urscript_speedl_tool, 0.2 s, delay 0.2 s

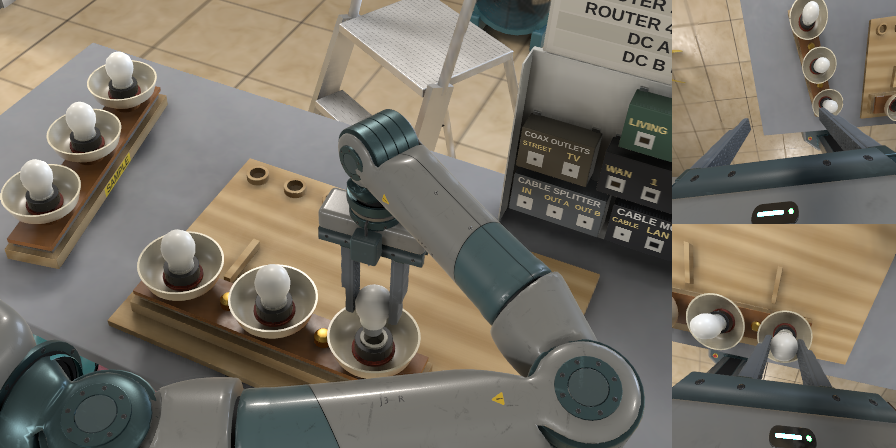R 42 897 774, 0 100 0, 93 0 -38, 46. L -590 712 1192, 0 100 0, 91 0 -43, 128. Base. Camera 1917, 0 70 72, 100 1 0

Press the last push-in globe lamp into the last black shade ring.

speedl(in_tool([-0.001, 0.002, -0.001, 0.00, 0.00, 0.00]), a=5) # right
rq_move(187) # right
speedl(in_tool([0.000, 0.000, 0.000, 0.00, 0.00, 0.00]), a=5) # left
rq_move(0) # left
set_base([0.000, 0.000, 0.00])
